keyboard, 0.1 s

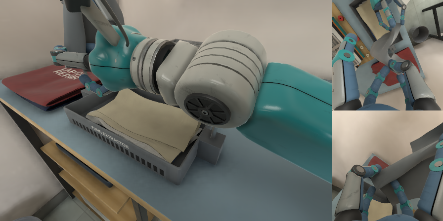R -132 61 245, -86 -1 52, 51 12 85, 28, tips 0 -25 123, 98 0 106, 0 17 123, -46 0 123. L -138 -110 316, 1 100 0, -28 0 -96, 0, tips 0 9 124, 75 0 122, 0 -3 117, -36 0 123. Base. Head 12 36. Camera 239, 0 58 81, 100 0 0

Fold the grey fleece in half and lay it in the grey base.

R> d1 L> f1 q1
